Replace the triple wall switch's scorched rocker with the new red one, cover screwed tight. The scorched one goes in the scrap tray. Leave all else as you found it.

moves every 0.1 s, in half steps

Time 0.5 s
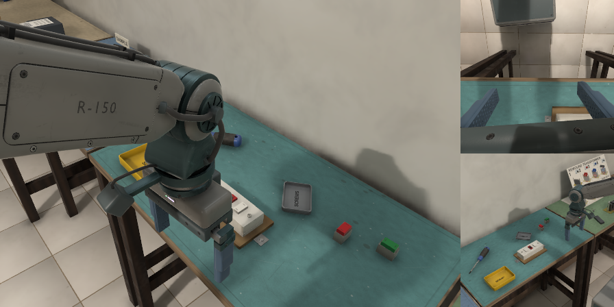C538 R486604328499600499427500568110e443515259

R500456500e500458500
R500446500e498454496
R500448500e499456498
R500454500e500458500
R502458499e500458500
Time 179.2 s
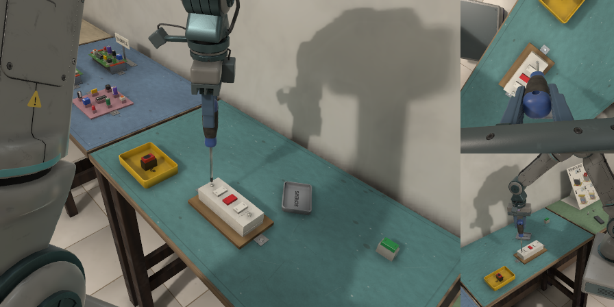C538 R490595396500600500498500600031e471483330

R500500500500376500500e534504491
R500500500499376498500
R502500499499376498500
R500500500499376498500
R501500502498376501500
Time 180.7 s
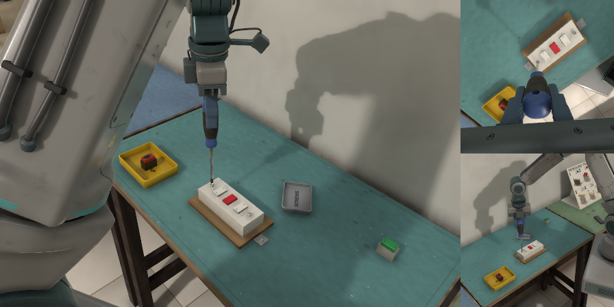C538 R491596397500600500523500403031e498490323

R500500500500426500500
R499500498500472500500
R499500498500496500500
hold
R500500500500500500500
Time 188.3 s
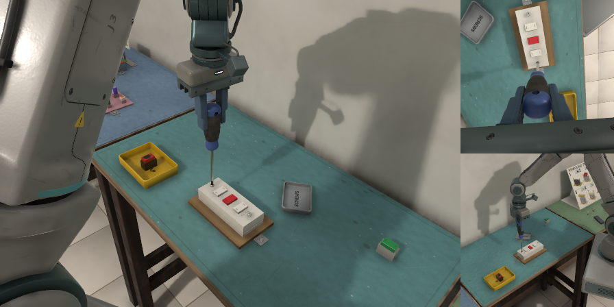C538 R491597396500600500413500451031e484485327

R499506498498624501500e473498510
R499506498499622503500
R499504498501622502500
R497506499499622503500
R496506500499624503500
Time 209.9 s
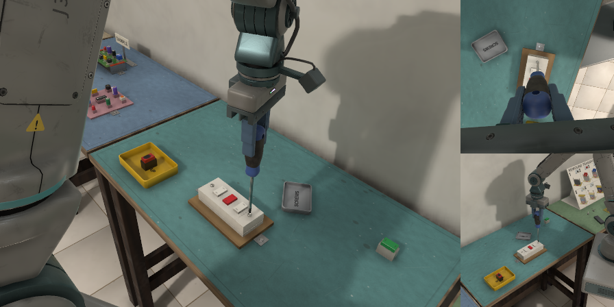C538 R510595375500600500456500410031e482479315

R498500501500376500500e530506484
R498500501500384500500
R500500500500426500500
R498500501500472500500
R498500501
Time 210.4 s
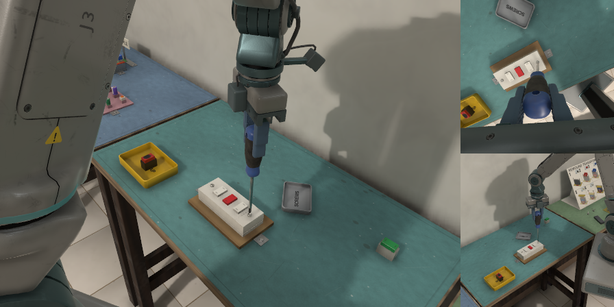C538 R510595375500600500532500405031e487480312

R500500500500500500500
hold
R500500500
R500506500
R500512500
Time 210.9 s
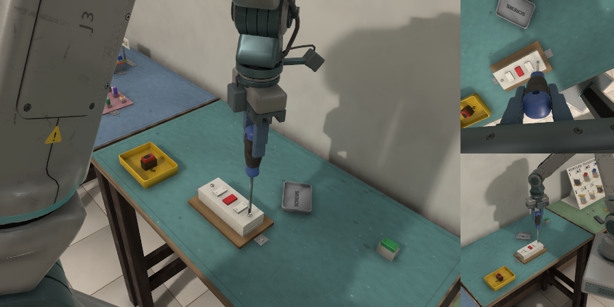C538 R510596375500600500532500405031e488480312

R500510500
hold
hold
R500504500500550500500
R502504499500598500500
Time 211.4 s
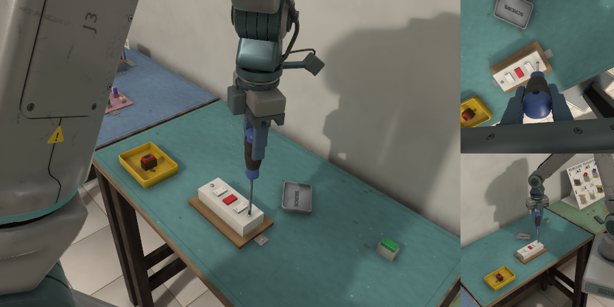C538 R510597375500600500521500402031e487480313

R502506499500622500500
R502504499500626500500
R501506497500626500500
R501506497500626500500
R501504497500626500500
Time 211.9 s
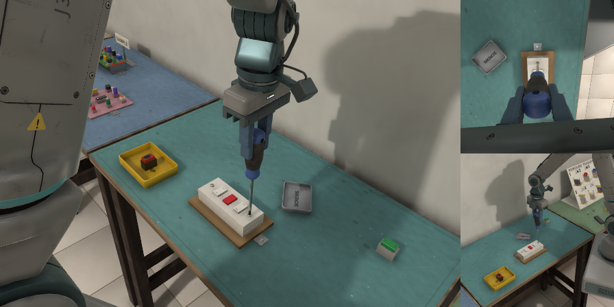C538 R510597375500600500422500438031e481479316

R501504497501626502500
R501504497501626502500
R499504498500626500500
R497504499498626501500
R499504498501626502500
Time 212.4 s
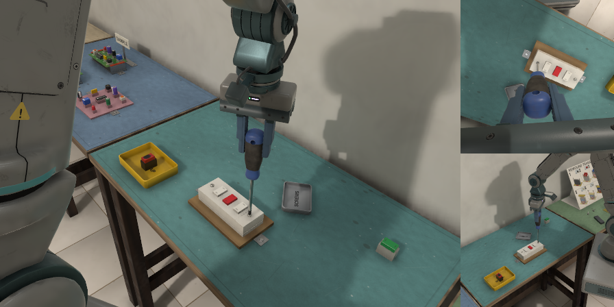C538 R510597374500600500410501543031e475479320

R498504496501626502500
R497504499501626502500
R497504499498626501500
R497504499501624502500
R497504499501626502500
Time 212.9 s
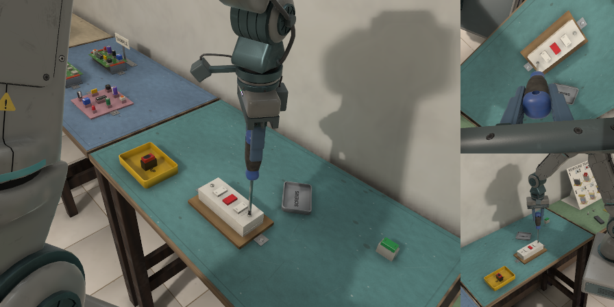C538 R510597374500600500499500600031e470479323

R498504501501626502500
R496504502501626502500
R498504501501626502500
R498506501501626502500
R499504503501618502500
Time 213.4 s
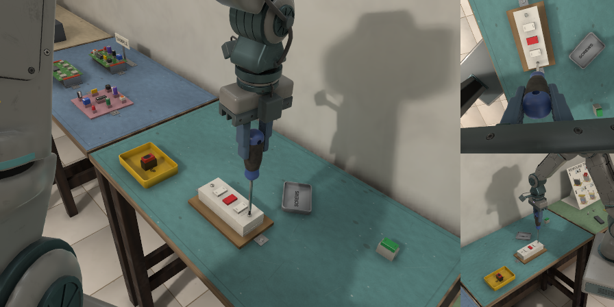C538 R510597374500600500590500544031e464480327

R498494501500576500500
R498486501500522500500
R499486498500456500500
R501492497500406500500
R502498499500382500500
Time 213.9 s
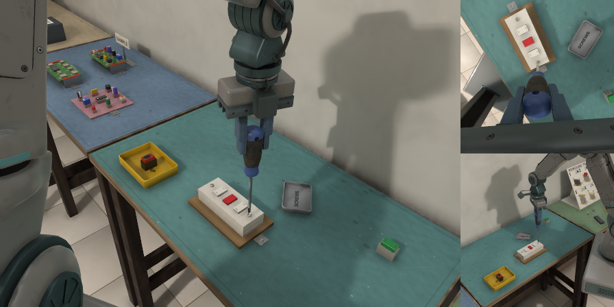C538 R509595374500600500589500545031e463479326

R502498499498378501500
R502500499498376501500
R502500499500376500500
R502500499500376500500
R502500499500376500500
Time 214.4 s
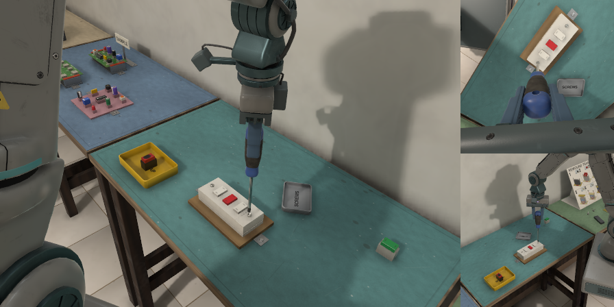C538 R510595374500600500500500600031e469478322

R502500499500376500500
R502500499499376498500
R500500500499376498500
R501500502500376500500
R503500501500376500500
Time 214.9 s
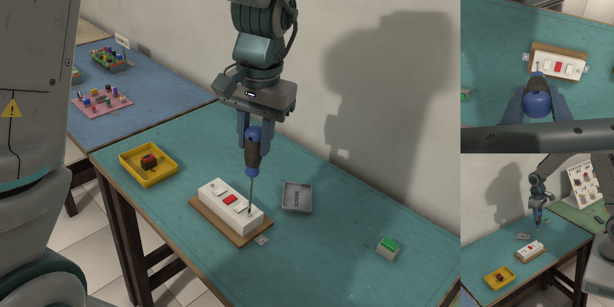C538 R510595374500600500410500543031e474478319

R503500501500376500500
R499500503499376498500
R499500503499376498500
R501500502499376498500
R500500500500376500500
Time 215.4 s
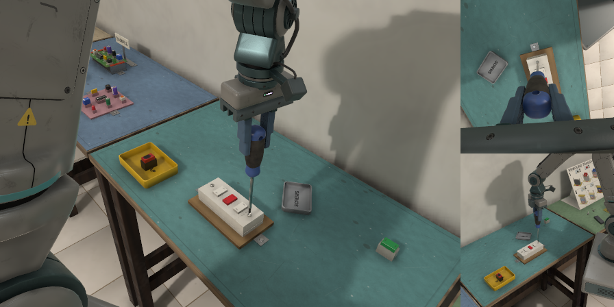C538 R510596375500600500422500438031e479479316

R498500501498376501500
R498500501500376500500
R498500501500376500500
R499502498499384498500
R500500500499426498500
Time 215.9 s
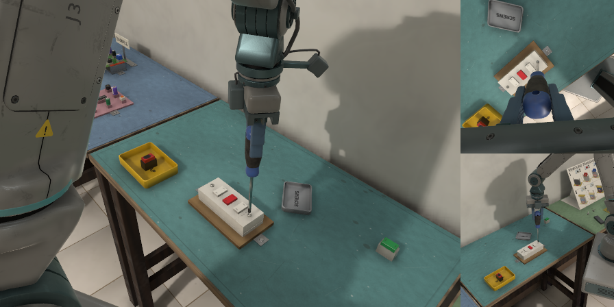C538 R510596375500600500520500402031e485479313

R498500501500472500500
hold
hold
R500506500500500500500
R500512500
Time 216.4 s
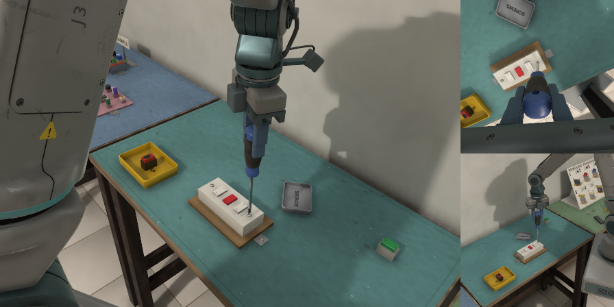C538 R510596375500600500532500405031e486480313

R500510500
hold
hold
R502504499500550500500
R502504499501600502500
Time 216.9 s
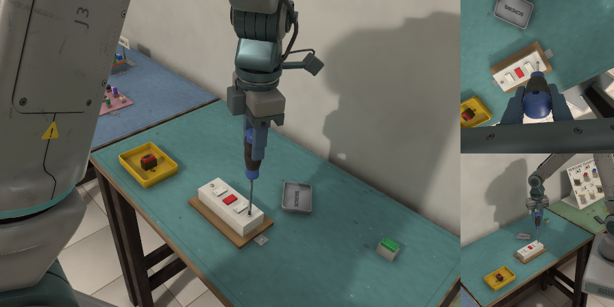C538 R510597375500600500521500402031e486480314

R502506499500622500500
R502506499500624500500
R501506497500626500500
R501506497501626502500
R501506497500626500500
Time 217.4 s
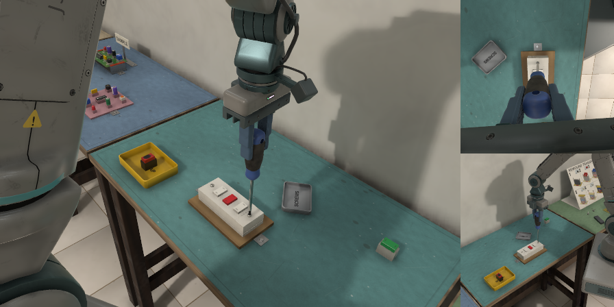C538 R510597375500600500422500437031e480479317

R499506498498626501500
R499506498499626503500
R498506496501626502500
R498506496501626502500
R497504499501626502500
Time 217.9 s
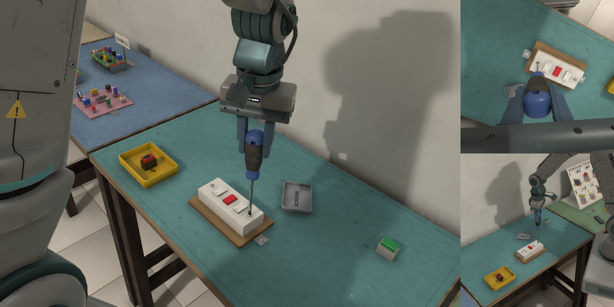C538 R510597374500600500410500543031e474479320

R497506499499626503500
R497506499499626503500
R497506499501626502500
R497506499501626502500
R497506499501626502500
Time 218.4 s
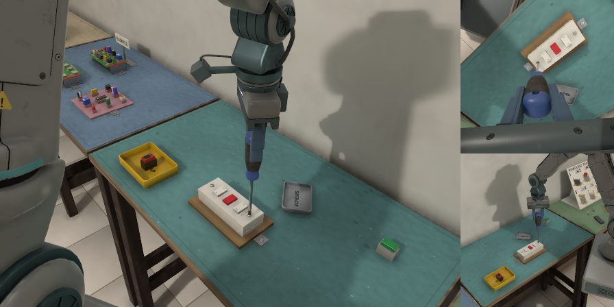C538 R510597374500600500499500600031e469479324

R496506502501626502500
R496506502501626502500
R496506502501626502500
R498506501501626502500
R498504501501618502500
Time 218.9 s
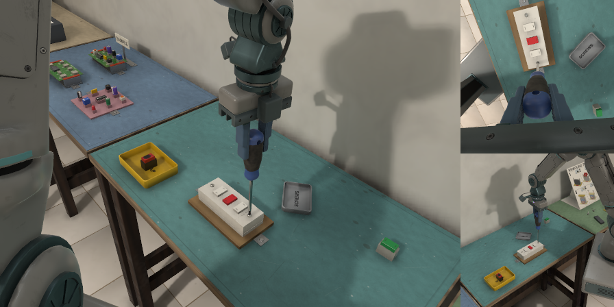C538 R510597374500600500589500545031e462480328

R498494501501576502500
R498486501500524500500
R500486500500458500500
R502492499500406500500
R502498499498380501500
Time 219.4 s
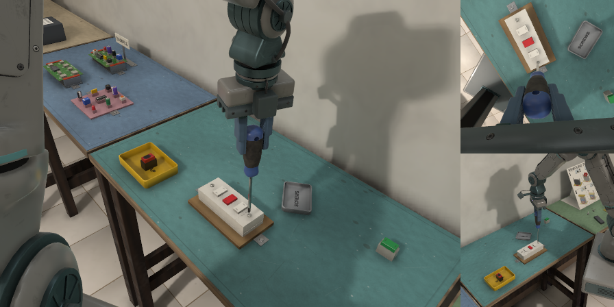C538 R509595374500600500590500545031e462480327

R501500497498376501500
R501500497500378500500
R502500499500378500500
R502500499500376500500
R502500499500376500500
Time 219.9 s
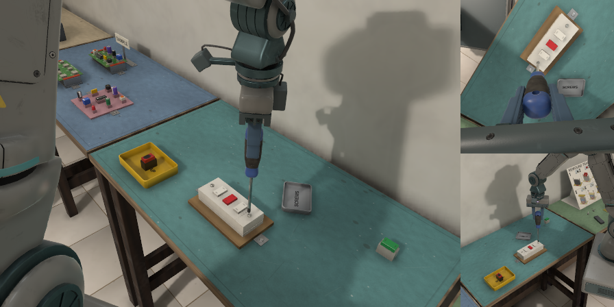C538 R510595374500600500500500600031e468479323

R502500499500376500500
R502500499499376498500
R503500501499376498500
R501500502500376500500
R501500502500376500500
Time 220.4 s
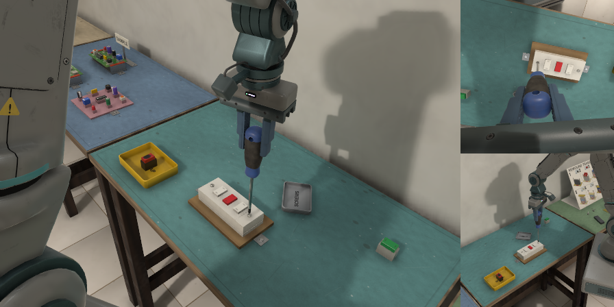C538 R510596374500600500410500543031e473478320

R501500502499376498500
R501500502499376498500
R501500502500376500500
R500500500498376501500
R500500500499376498500
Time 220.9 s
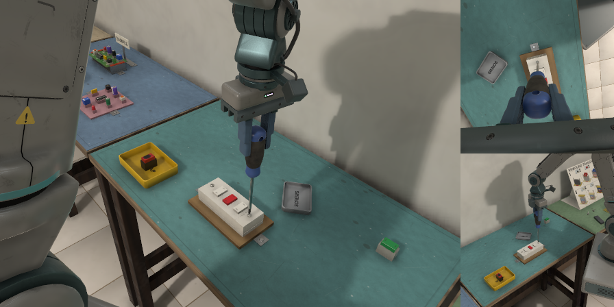C538 R510596374500600500422499438031e479479317

R498500501499376498500
R498500501500376500500
R498500501500376500500
R498500501500384500500
R498500501500426500500
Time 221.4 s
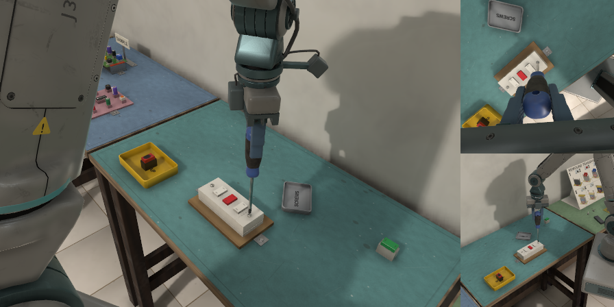C538 R510596375500600500520500402031e484479314

R500500500500472500500
hold
hold
R500506500500500500500
R500512500
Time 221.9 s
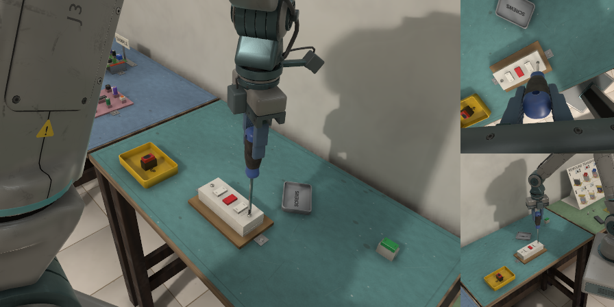C538 R510597375500600500532500405031e485479314

R500510500
R500504500
hold
hold
R500504500500550500500
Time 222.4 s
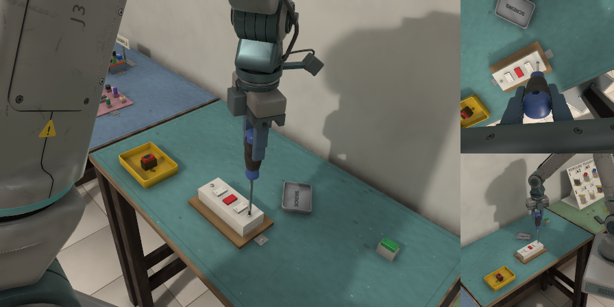C538 R510597375500600500530500405031e485480314

R502506499500600500500
R502506499500622500500
R502506499500624500500
R502506499500626500500
R501506497500626500500
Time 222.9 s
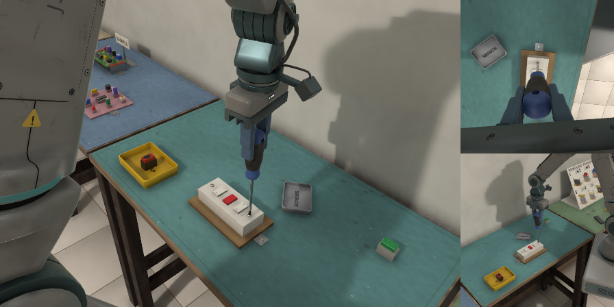C538 R510597375500600500429500429031e480479317

R501506497500626500500
R501506497501626502500
R499506498501626502500
R498506496498626501500
R496506497498626501500
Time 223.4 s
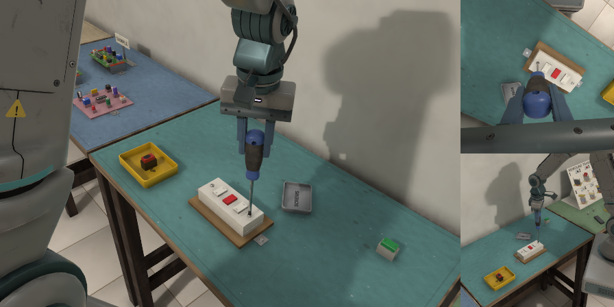C538 R510597374500600500405500532031e474479320

R498506496501626502500
R498506496501626502500
R497506499499626503500
R496506500499626503500
R496506500499626503500
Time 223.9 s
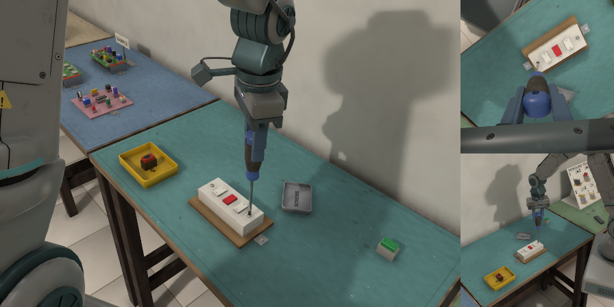C538 R510597374500600500488500599031e469479324

R497506499501626502500
R496506500501626502500
R496506502501626502500
R496506502501626502500
R498506501501626502500
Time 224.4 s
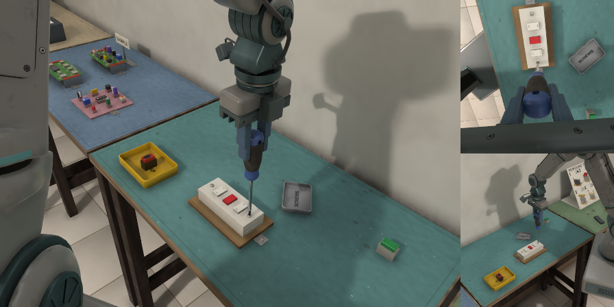C538 R510597374500600500584500554031e462480328

R498504501501618502500
R498494501501576502500
R498486501500522500500
R499486498498456501500
R501492497498406501500
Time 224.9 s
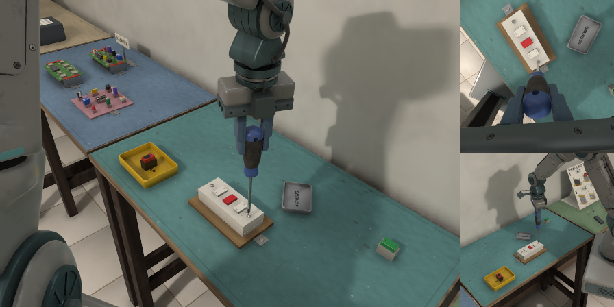C538 R509596374500600499594500535031e459481329

R502498499500382500500
R502500499500378500500
R501500497500376500500
R502500499500376500500
R502500499500376500500
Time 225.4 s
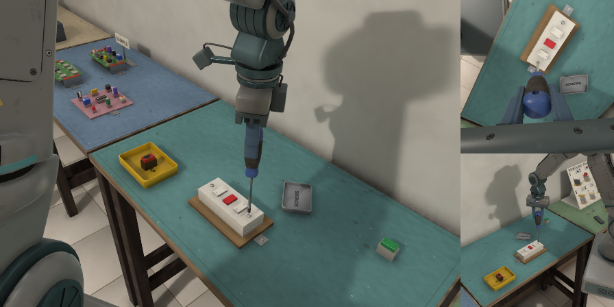C538 R510596374500600500511500599031e466479324

R502500499500376500500
R502500499499376498500
R503500501499376498500
R501500502497376499500
R501500502498376501500
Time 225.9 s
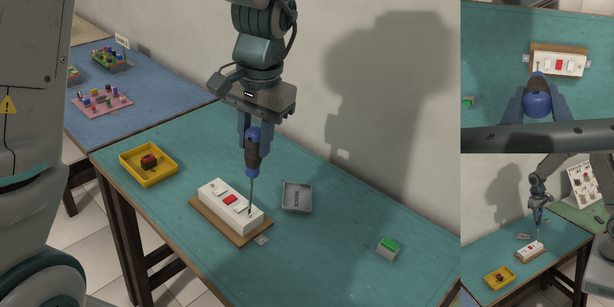C538 R510596374500600499415500553031e472478321

R501500502500376500500
R503500501500378500500
R500500500500376500500
R501500502500376500500
R501500502499376498500
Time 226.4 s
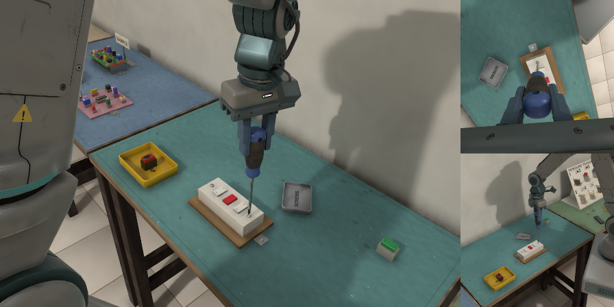C538 R510596375500600500415500447031e477479318

R499500503499376498500
R498500501500376500500
R498500501500376500500
R499500498500376500500
R498500501500384500500
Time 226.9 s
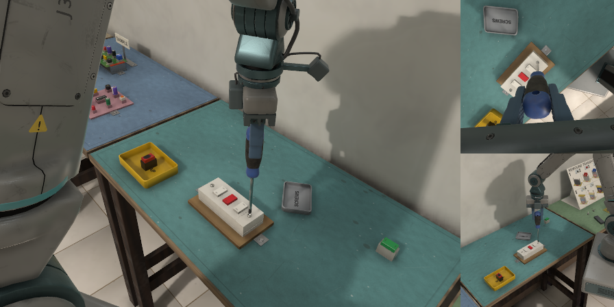C538 R510596375500600500510500401031e482479315

R498500501500426500500
R500500500500472500500
hold
R500500500500500500500
hold
R500506500
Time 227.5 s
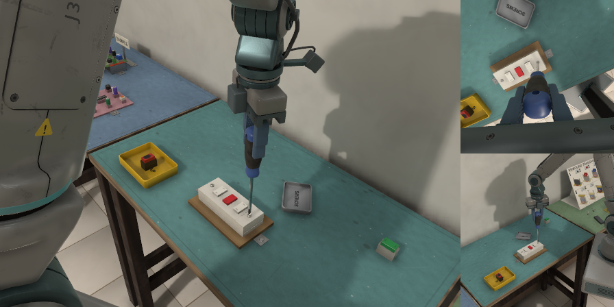C538 R510596375500600500532500405031e484479314

R500512500
R500510500
hold
hold
R500504500500548500500
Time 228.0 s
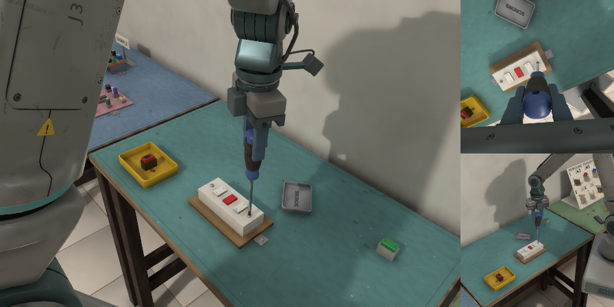C538 R510597375500600500530500404031e485480315

R502506499500596500500
R502506499500620500500
R501506497500622500500
R501506497500622500500
R501506497500622500500
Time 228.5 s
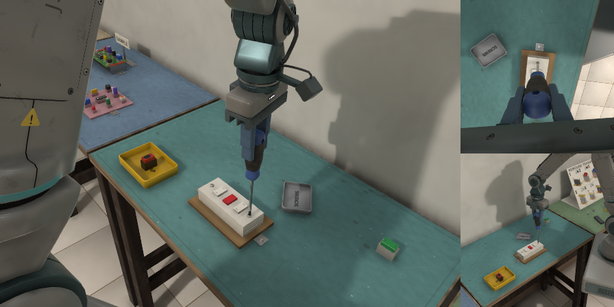C538 R510598375500600500432500427031e480479318

R501506497498624501500e474502518
R501506497499624503500
R498506496500622500500
R498506496500622500500
R498506496499622503500
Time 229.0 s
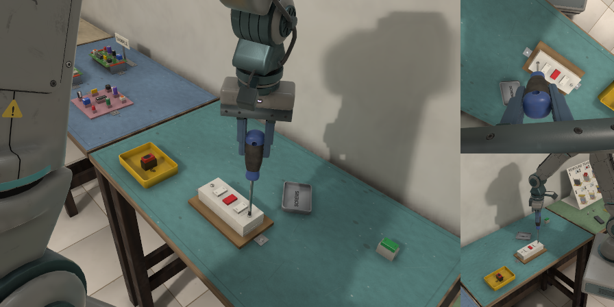C538 R510598374500600500404500527031e473479321

R499506498499624503500
R496506497498624501500
R495506498498622501500
R496506497501622502500
R497506499501616502500
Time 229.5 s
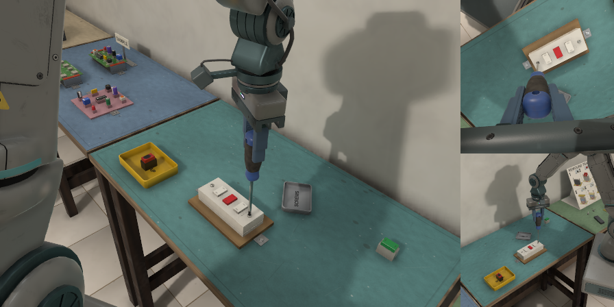C538 R510598374501600500479500598031e468479324

R497506499499576503500
R498506501498532501500
hold
R499506498
R499506498501510502500
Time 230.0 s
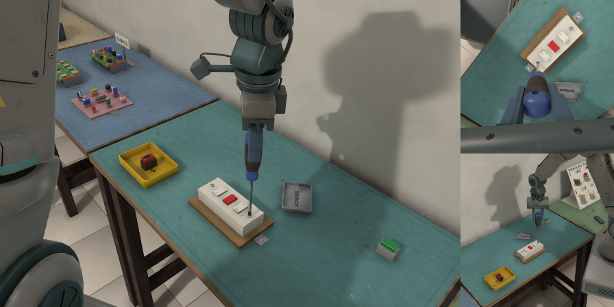C538 R510598374501600500501500600031e466480325

R499506498501538502500
R497506499501570502500
R496506502498588501500
R496506502498586501500
R498506501501558502500
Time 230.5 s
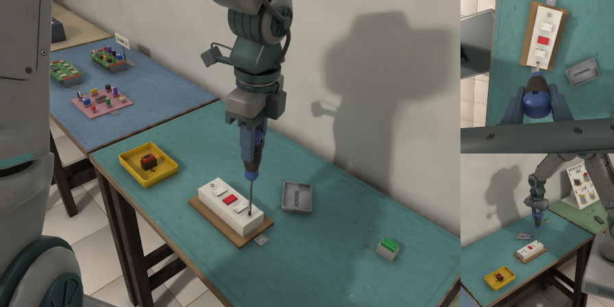C538 R509598374501600499556500583031e463481328

R499506498501528502500
hold
hold
R499494498498492501505
R499484498498480501500
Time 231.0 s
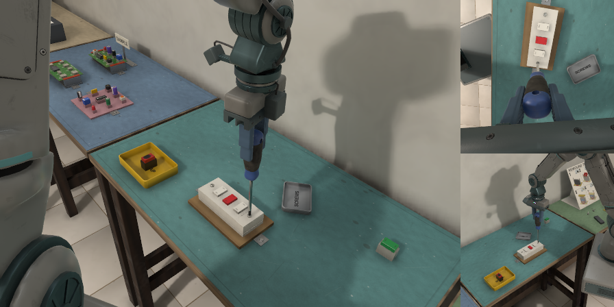C538 R510597374500600500556500583031e463480327

R499478498498482501500
R499478503501492502500
R496476522505496504500
R489474544506496511500
R480484565507496512500
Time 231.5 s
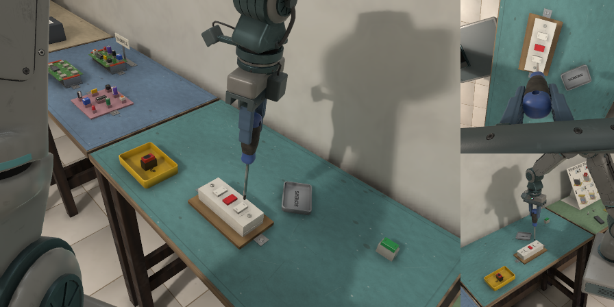C538 R508591380495600502549501587031e463480326

R473498578507496514500
R470506584509496513500
R470506584509494513500
R469506582507494514500
R469508582507494514500
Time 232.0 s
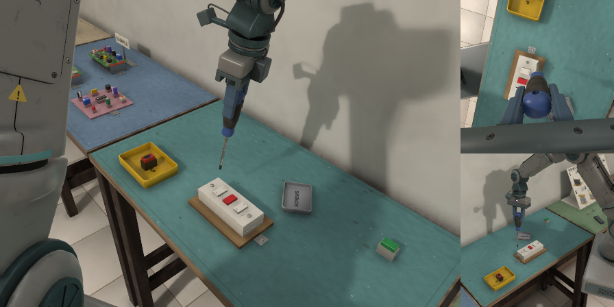C538 R500592402483598508545501589031e466486336

R470508584507496514500
R468508585507496514500
R468508585507494514500
R470510584507494514500
R471514583507496514500
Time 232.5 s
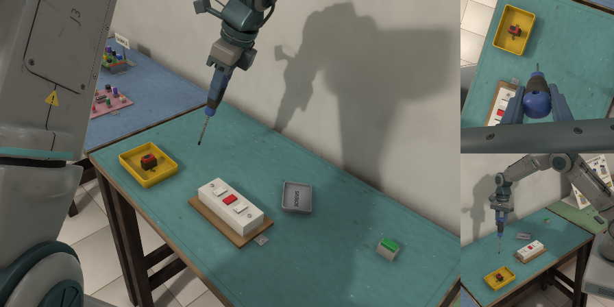C538 R492595424470594513541501591031e470496348

R471520583507496514500
R471528583507496514500
R471536583507496514500
R474544579507494514500
R473550578507494514500
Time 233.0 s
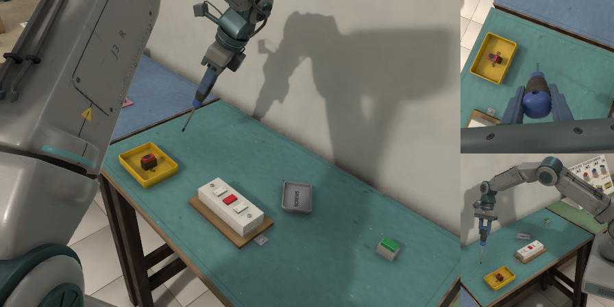C538 R485604445457589516536501593031e475513362

R473556578506496515500
R479558572505496513500
R499552541505498509500
R523544506
R542542485502500499505
